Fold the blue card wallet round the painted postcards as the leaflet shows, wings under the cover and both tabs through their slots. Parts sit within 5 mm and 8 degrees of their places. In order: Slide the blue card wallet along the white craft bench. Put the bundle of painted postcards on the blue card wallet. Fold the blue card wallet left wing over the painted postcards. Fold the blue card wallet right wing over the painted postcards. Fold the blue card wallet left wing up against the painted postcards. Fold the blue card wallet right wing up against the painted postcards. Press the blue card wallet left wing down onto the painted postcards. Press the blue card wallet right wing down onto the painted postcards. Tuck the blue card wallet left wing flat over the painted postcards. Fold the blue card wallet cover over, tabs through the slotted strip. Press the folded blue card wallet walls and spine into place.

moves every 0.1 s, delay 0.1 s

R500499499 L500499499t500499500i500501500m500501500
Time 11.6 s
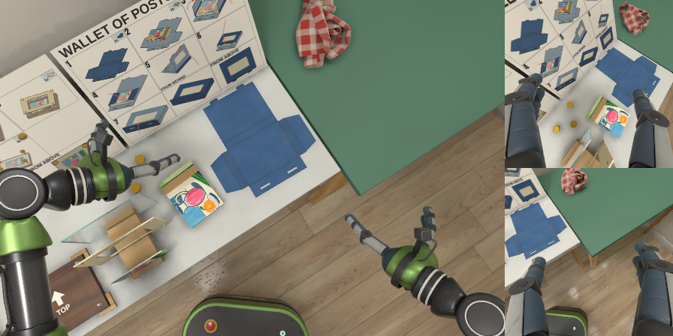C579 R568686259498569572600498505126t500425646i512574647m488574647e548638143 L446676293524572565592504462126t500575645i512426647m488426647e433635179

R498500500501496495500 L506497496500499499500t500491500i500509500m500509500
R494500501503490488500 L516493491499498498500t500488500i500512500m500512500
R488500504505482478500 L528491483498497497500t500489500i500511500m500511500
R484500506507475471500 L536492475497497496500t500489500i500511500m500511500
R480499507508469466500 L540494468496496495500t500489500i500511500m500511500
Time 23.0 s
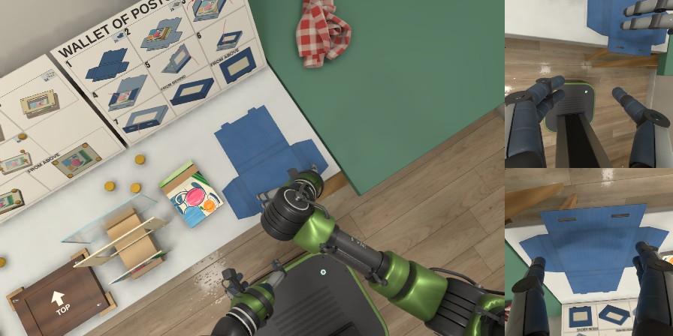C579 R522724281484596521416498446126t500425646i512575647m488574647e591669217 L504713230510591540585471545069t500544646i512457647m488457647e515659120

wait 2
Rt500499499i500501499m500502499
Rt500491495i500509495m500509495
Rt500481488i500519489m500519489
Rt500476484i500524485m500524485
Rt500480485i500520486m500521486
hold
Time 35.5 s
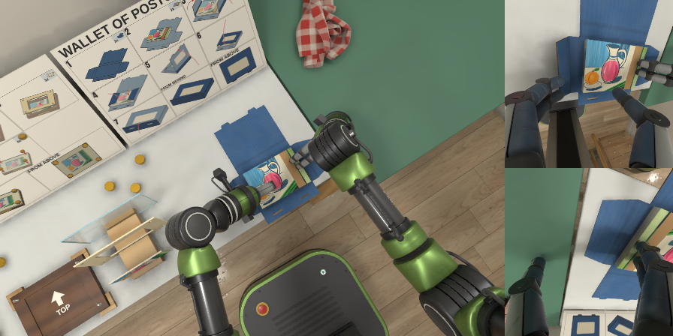C579 R540730310480598508439494421126t500425645i512575646m488574647e590668222 L502720273526594521582468546068t500544646i512459646m488458645e497668171

L509499505i500499500m500496501
Ri500482506 L503495501t500504500i500496500m500484502
Ri500481506 L495491494m500483501
L484494487m500488501
Ri500480506 L476504482
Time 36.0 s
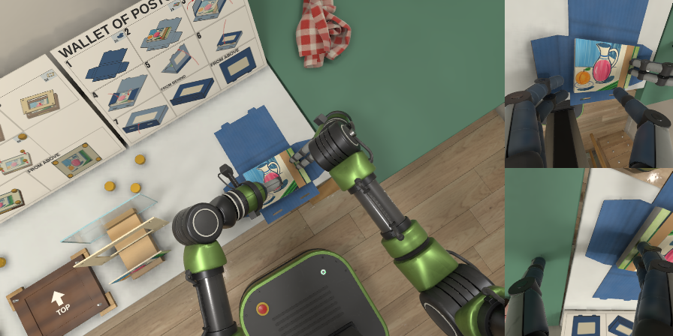C579 R540731310480598508439494421126t500425645i512576645m488574647e590668222 L505719275526594521582466546072t500546646i512455647m488459647e497668171

L477517482
Ri500480507 L486528487m500499500
Ri500480507 L495527493
Ri500480507 L500518498
Ri500479506
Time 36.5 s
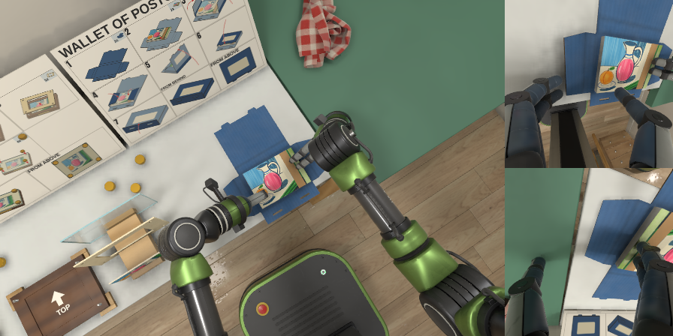C579 R540731310480598508439494421126t500425645i512575646m488574647e590668222 L497726268527594521582466546076t500547646i512454646m488454647e497668168

hold
hold
L509501504
Ri500478506 L517502509
L522502512499500501500
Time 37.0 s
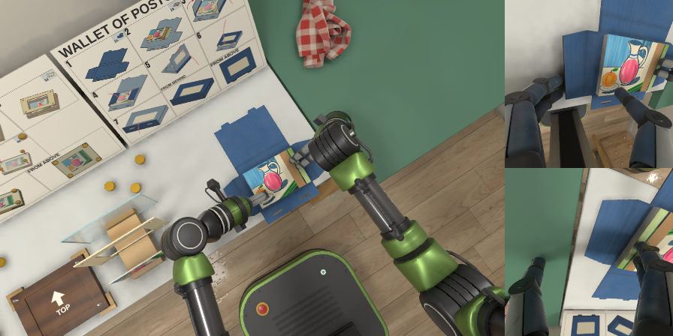C579 R540730310480598508439494421126t500425645i512575646m488574647e590668222 L499728269527594521582466546076t500547646i512454646m488454647e497668168

L521500512499500502500
L518497511499500503500
L515495509499500503500
Ri500478506 L514494507500502505500
Ri500478506 L514495505502504507500i500503501
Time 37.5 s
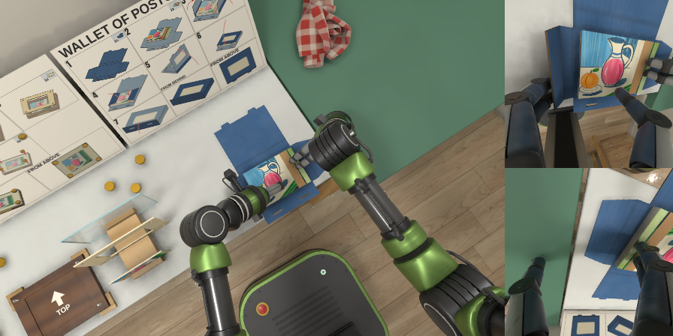C579 R540730310480598508439494421126t500425645i512575646m488574647e590668222 L507728274523595519583470547079t500547646i512451646m488451647e497668171

L516496503504507510500i500505501m500504500
L517497502506509512500m500505500
L517497502507510513500i500507500m500506500
L518498502507511514500i500508500m500507500
Ri500478506 L518497503507510514500
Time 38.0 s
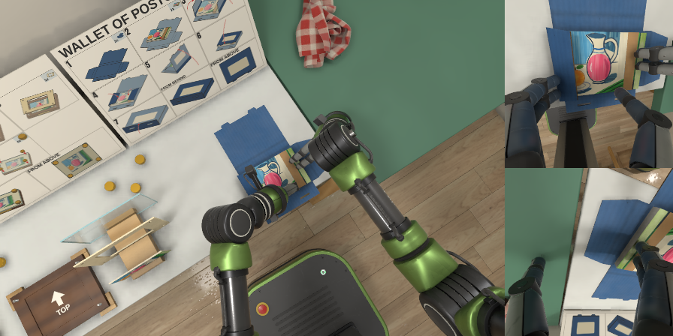C579 R540730310480598508439494421126t500425645i512574646m488574647e590668222 L513726275509597524592482535078t500547646i512452647m488452646e499668170

L517496503507510515500i500505500
L516497503507509515500i500501500m500505500
Ri500477506 L514501501507509516500i500498500
L511510500507509516500i500497500
L508516499507508517500i500497500m500502500
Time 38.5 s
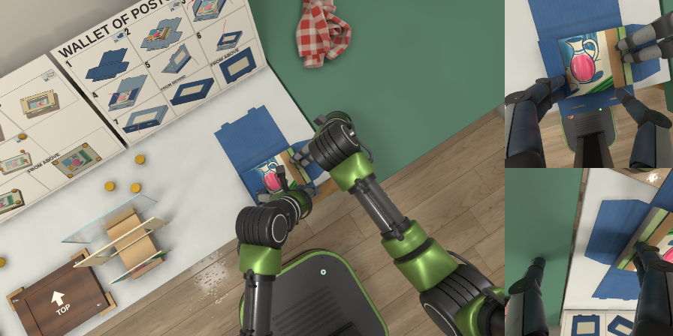C579 R540730310480598508439494421126t500425645i512575646m488574647e590668222 L519725276491594534598502521074t500547646i512456647m488455646e500668168

L506519498504506517500
R502506499 L505517498501503516500
R502501499 L503512499499501511500m500499501
R502495499503501498500t500504500i500483503m500496500 L501509499m500499501
R501492497497503501500t500512500i500485500m500488500
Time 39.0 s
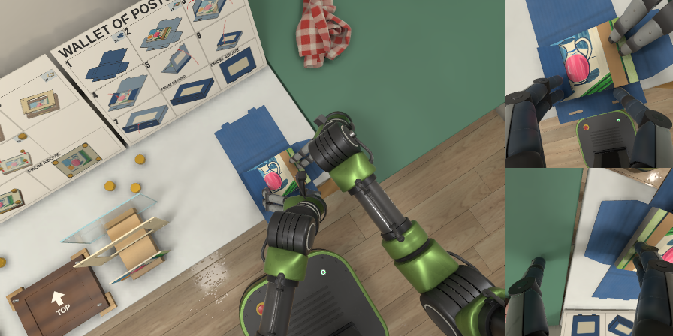C579 R540730310481598509439495421126t500426646i512568648m488573647e590668222 L522729277473588540596523514073t500545645i512454647m488455646e502668168

R500491495491505506500t500512500i500491499 Lt500503501
R499490493486507509500t500511500i500495498m500490500 Lt500504501m500500501
R500490492483507511500i500499499m500496500 Lt500505501
R500490492482507512500t500504500i500498499m500496500
R500491492482507512500t500504500m500496500 Lt500506501m500499500
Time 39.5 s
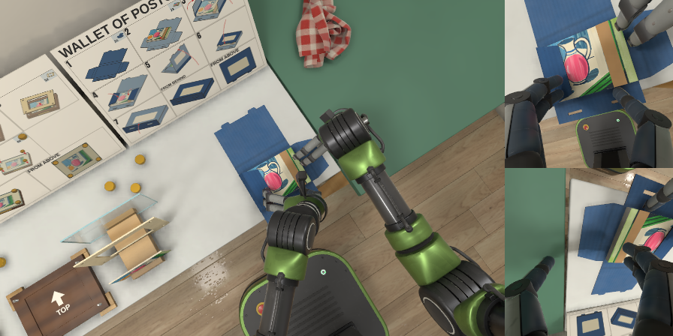C579 R540726307470595494434475429101t500440646i512557647m488560647e589668224 L522729277474588540597522514073t500545645i512454647m488455647e502669168

R500491491482507512500 Lt500507501
R500492491482508512500i500498500m500499500
R500492491482508512500t500506500i500495500m500496500 Lt500508500
R500493491482507512500t500501500i500498500m500499500 L498509498
R500497491482507512500i500501500 Lt500508500m500499500
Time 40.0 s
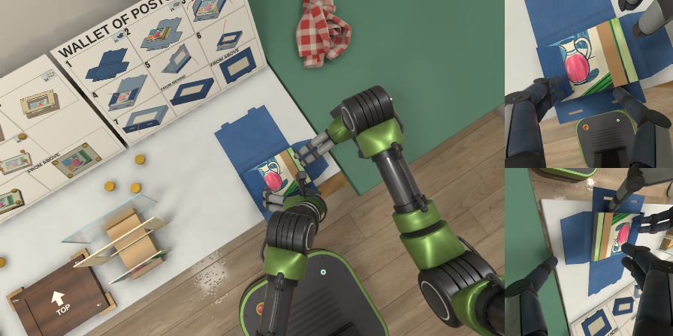C579 R539722303452584474434446448092t500445646i512553647m488556647e589668228 L522729277474588540597522514074t500545645i512454647m488454647e502668168

R500501492483507512500 Lt500509500
R499504493488505508500 Lm500498499
R497505495t500499500
R493504495 Lt500510501
R491502495 Lt500510500m500499500
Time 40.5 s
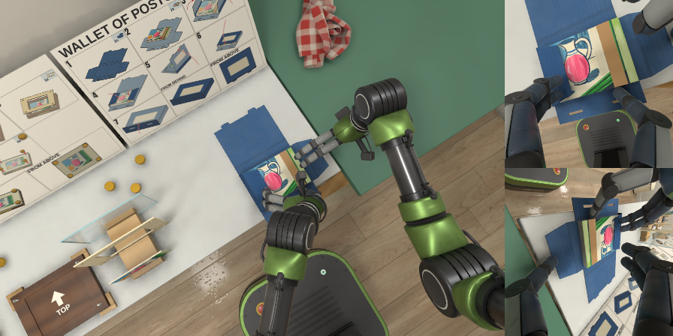C579 R538723299439571464439429464094t500444646i512555647m488556647e589667232 L522729277474588540597522514075t500546645i512454647m488453646e502669168

R491500494
R492500495 Lt500511500
R494499495
R495498496t500506501 Lt500512500m500500501
R496496497498500501500t500508501
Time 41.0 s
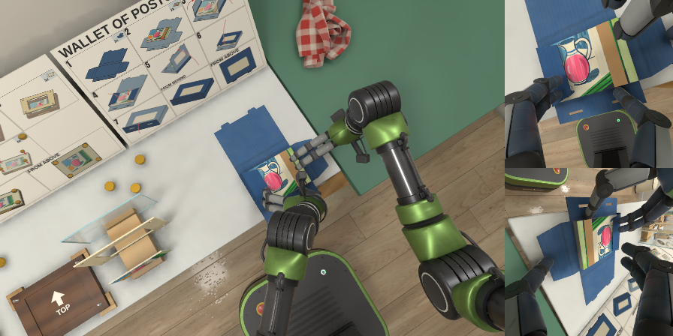C579 R536722298440572465438431464101t500437644i512555647m488556647e589667231 L522729277474588540597522514075t500545646i512454647m488453646e502668168

R496494498497500500500t500511502 Lt500513500
R495492499495500500500t500513502
R494491499494500499500t500514502 Lm500501500
R493491499493500499500t500515502 Lt500514499
R492491499493500498500t500517502
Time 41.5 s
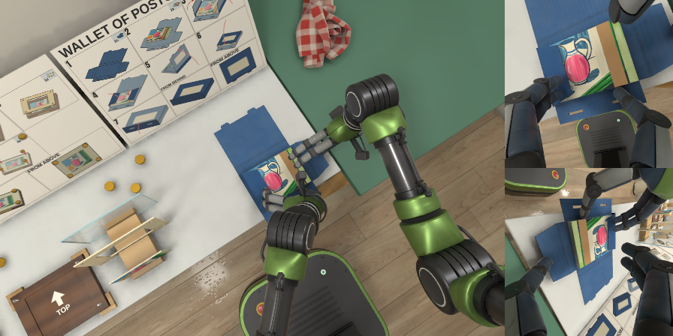C579 R535719298442572462436431467101t500437644i512555647m488556647e588667233 L522729276474588540597522514075t500546646i512454647m488453647e502669168

R491492498493500498500t500517502
R489493497493500498500t500517502 Lt500515499m500501500
R488494496493499499500t500514502
R487496496493499499500
R488497497493500499500t500503501
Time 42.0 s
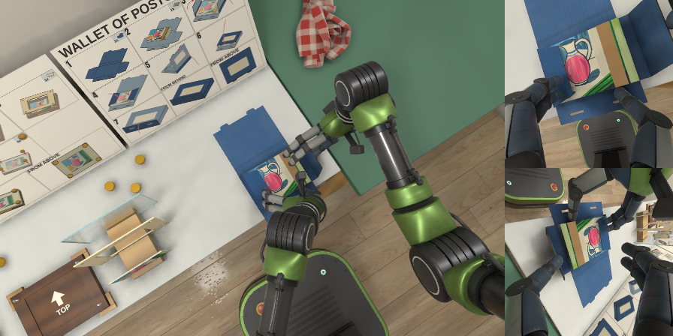C579 R531715298446571455432431473084t500454646i512555647m488556647e585665239 L521729276474588540596522514076t500547645i512454647m488454647e502668168

R490497497495500499500t500494500
R492497497497500499500t500490499 Lt500514500
R495497497499500500500t500490499
R501494505502500502500
R509493513505500503500 Lm500499500
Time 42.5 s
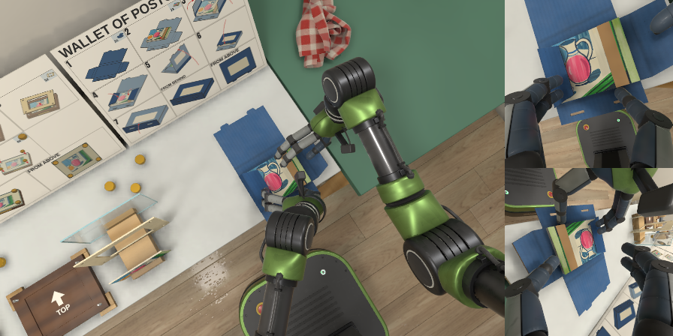C579 R527714296447569451431431477092t500446646i512555647m488556647e582664242 L521729276474588540597522514076t500548646i512454647m488454647e502669168

R520500519508500505500t500498500
R527512520510500506500
R523524515511500507500
R514530508510500506500 Lt500514499
R505523503507500504500
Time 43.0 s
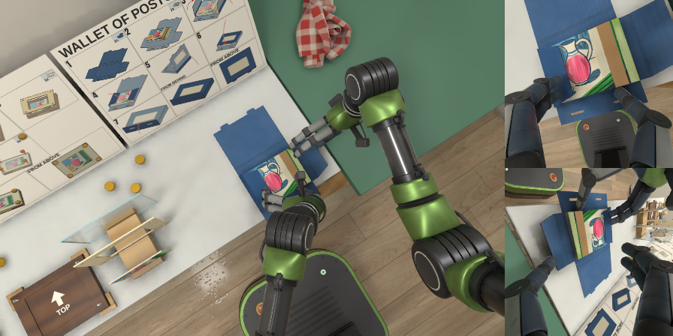C579 R535718304441570460437429468095t500443646i512555647m488556647e586665240 L521729276474588540597522514076t500547646i512454647m488454646e502669168

hold
R500504500
Lm500500501
hold
hold
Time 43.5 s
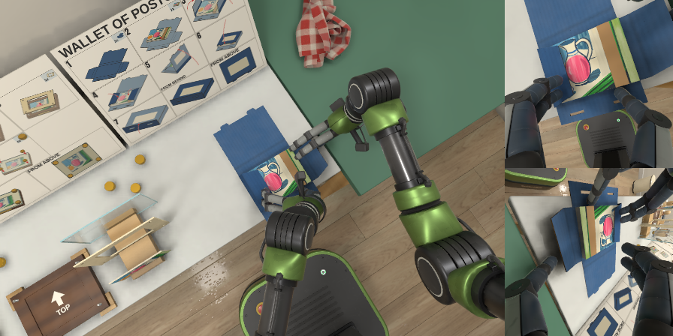C579 R536722304439571463439429464095t500443646i512555647m488556647e587666237 L521729276474588540597522514076t500547646i512454647m488453647e502669168

Lt500514498
R501500501
hold
Lt500514499
R500500501
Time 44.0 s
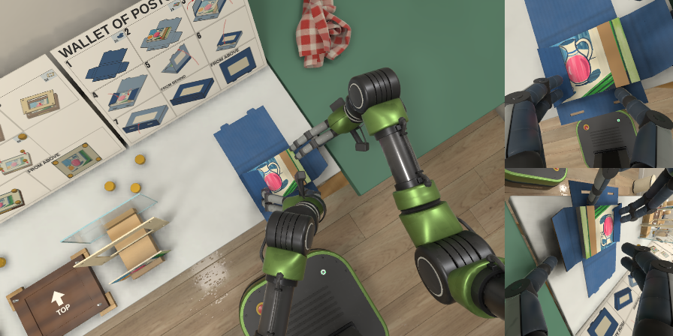C579 R536722304439571463439429464095t500443646i512555647m488556647e587666237 L521729276474588539597522514076t500548645i512454647m488454647e502669168

Lm500500499
hold
hold
hold
hold
R492501495499499499500 Lt500514500
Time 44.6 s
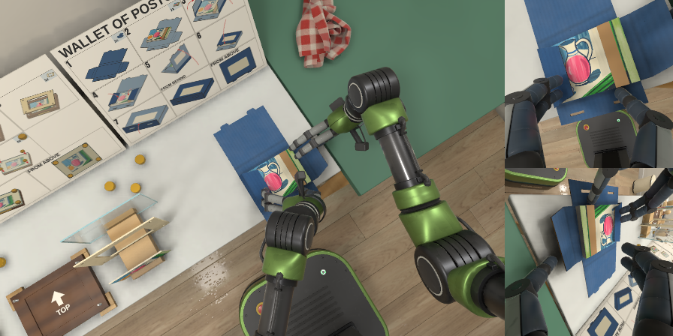C579 R536722305439571463439429464095t500443646i512555647m488556647e587666238 L521729276474588540597522514077t500548645i512454647m488453646e502669168

R483501491498499499500
R479501489498499499500 Lm500500501
R481500490498499499500
R485497492498499499500 Lm500501501
R487494493498500499500t500501500
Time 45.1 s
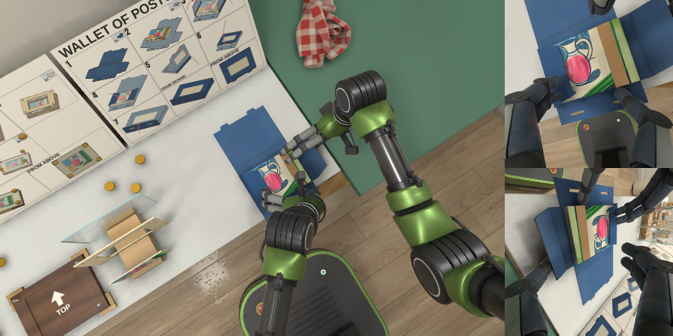C579 R529723301441571461438429465095t500443646i512555647m488556647e585665238 L521729276474588540597522514077t500548646i512454647m488453647e502669168

R488493494498500499500
R488493494497500499500
R488494494497500499500t500504500 Lm500501500
R489495494496500499500 Lt500515499
R489496495496500499500t500505501
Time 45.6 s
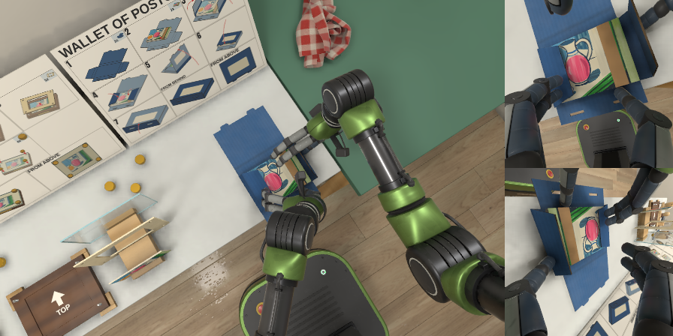C579 R524720299443571459437430467098t500440645i512555647m488556647e583665239 L521729276474588540597522514076t500547646i512454647m488453647e502669168

R489495495496500499500t500505501 L500509498499499501500t500517499i500498500m500499500
R489495495496500499500 L500504498500499495500
R490495495496500498500t500504501 L500499498501499487500t500519498i500496500m500497500
R491495496496500498500 L500495498502497483500i500497500
R493498496496500498500 L498492499504495482500t500504499
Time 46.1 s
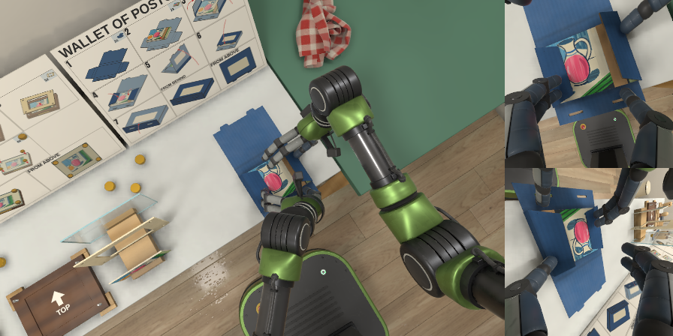C579 R519717297445571455434431472094t500444645i512555647m488556647e580664242 L522729276482590540598513515095t500563645i512452647m488450646e501669166

R495502498496500499500 L497493501505490485500t500490501i500502500m500504500
R498507499497500499500 L497495502505488489500t500483502i500506500m500508500
R500506500 L498498502503489493500t500482502i500508500m500510500
R501504500499500500500t500499500 L499499501t500487501
Rt500498500 L500500500t500501500i500494500m500495501
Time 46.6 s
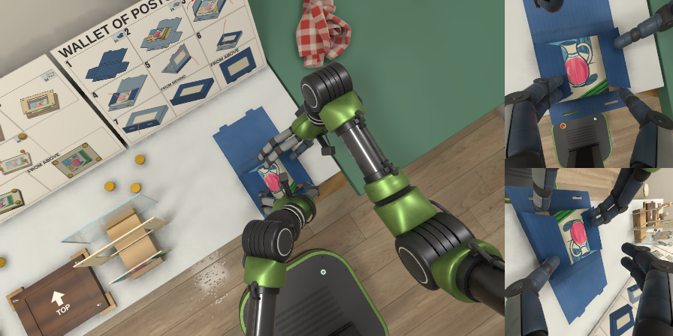C579 R518718296447570452432431474091t500447646i512555647m488556647e578663244 L521726277492590544596495527079t500551646i512455647m488454646e500669162

Rt500497500 Lt500505499m500492500
Rt500496500 Lm500490500
Rt500495499 Lm500491500
Rt500494499 Lm500492500
Rt500493499
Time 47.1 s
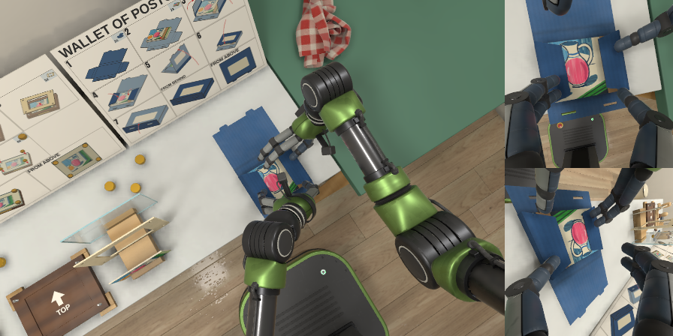C579 R518719297447569451433431475091t500447646i512555647m488556647e578662244 L521726278492590544595494529084t500552645i512450647m488451647e500669162

Rt500493499
Rt500493499 L499501499501499500500
R502501500t500493499 L496501499501495500500
R503501500 L494502499500490501500
R503501501t500493499 L493502499500488502500m500496499
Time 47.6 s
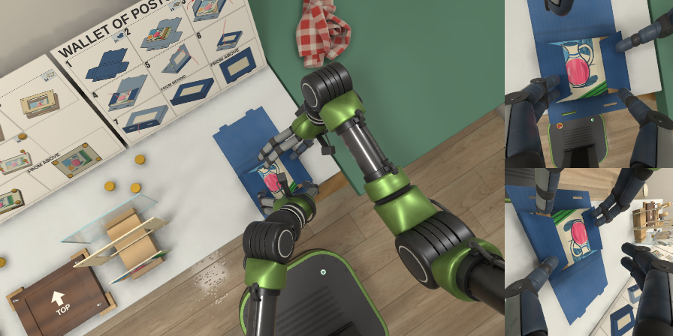C579 R518719297447569451433431475093t500445646i512555647m488556647e578662244 L520726278491589544595494531086t500552645i512450647m488448647e500669162

L494504500499489504500
R502501500 L497506501497491507500
R500499501 L500507502496494509500m500497500
R496493508502500501500 L501506501
R489488517504500502500t500495499
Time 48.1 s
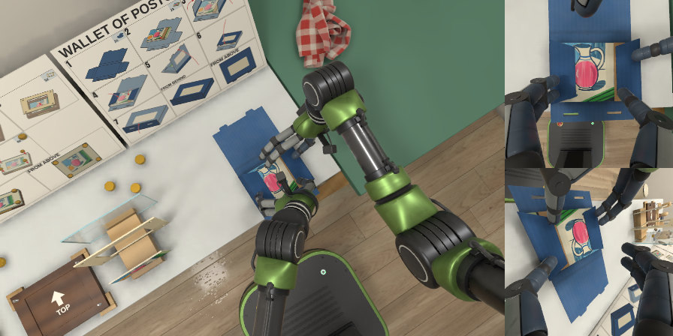C579 R519718297447569451432431475095t500443646i512555647m488556647e578662245 L518727278478589539590503544086t500552645i512450647m488448646e501669164

R481486528505499503500t500499500
R475489537505499504500t500504500 Lm500499501
R471494543505500504500t500505501
R470498546506500503500
R470503546506500503500
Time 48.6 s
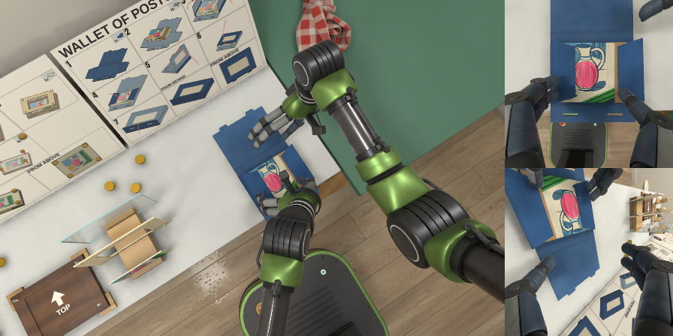C579 R511714310444570455436429470096t500441645i512555647m488556647e573657255 L519728278475589538589506545086t500552645i512450647m488448646e501669165

R472506543506500503500 Lm500499500
R476511537506500503500 Lt500501501m500499500
R480513530506500503500 Lm500500501
R486516520506500503500 Lm500500501
R492516512506501503500 Lm500501500
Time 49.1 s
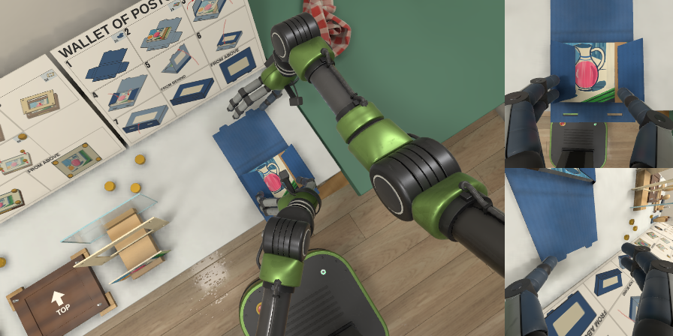C579 R499718328441570460439429464095t500443646i512555647m488556647e562641272 L519728278475589538589506545086t500552646i512450647m488448647e501669164

R498514503 Lt500499500i500501500
R501509498 Lt500494500i500505500m500504500
R504504494 Lt500490499i500508500m500508500
R505501492 Lt500489499m500509500
R504500492 L499503499t500494500i500502500m500508500
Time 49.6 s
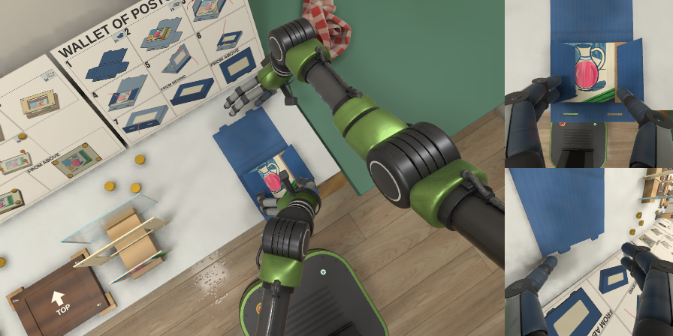C579 R497723331439571464441429461094t500444646i512555647m488556647e561638275 L519728278475589538589505545081t500549646i512453647m488448646e501669164

R503499493 Lt500501500i500498500m500504500
R502495495 Lt500505501i500496500m500501501
R502490495 Lt500506500i500496500m500500501
R502482495 Lt500505500i500497500
R503477494t500501500 Lt500505500i500498500m500499501
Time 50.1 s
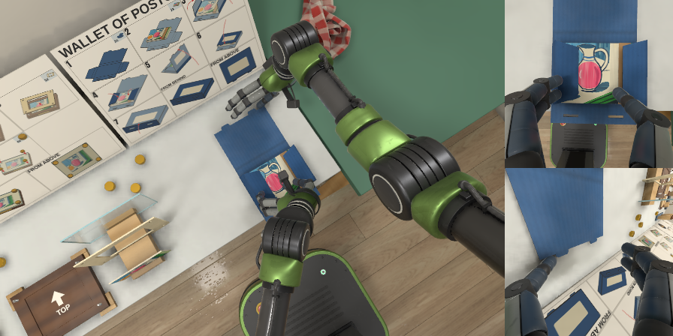C579 R498722329439571465441430460096t500442646i512555647m488556647e563643271 L518728278475589538589506546075t500545646i512453647m488452646e501669164

R504471492 Li500498500
R506468488499500500500
R508467485 Lt500503500
R511469481t500502500 Li500499500m500499500
R513471478
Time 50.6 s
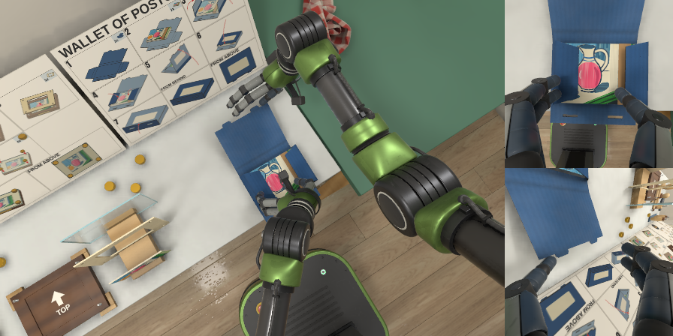C579 R500708326439571465441430460096t500442645i512555647m488556647e568651262 L518728278475589538589506546079t500548646i512451647m488451647e501669164

R515474475 Lt500503500
R516477473
R515481478 Lt500502500i500499500m500499501
R508484498 Lm500499501
R503492520 Lm500499501
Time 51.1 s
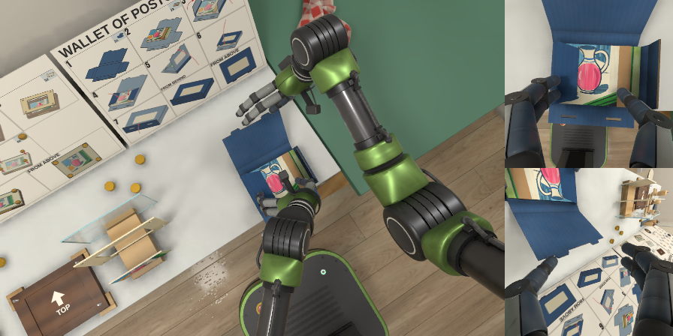C579 R506698317439571465441430460094t500444645i512555647m488556647e572656255 L518728278475589538589506546083t500551646i512451647m488450646e501669164

R506511533 Li500499500
R510532531
R508549519t500499500
R501554508
R496552498
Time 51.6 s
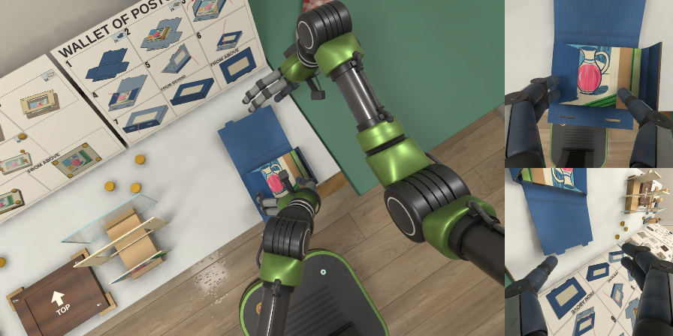C579 R509706327439570464441429461094t500444645i512555647m488556647e571651263 L518728278474589538589506546085t500552646i512450647m488449647e501669165

R495544493
R496527493 Lm500499500
hold
hold
hold
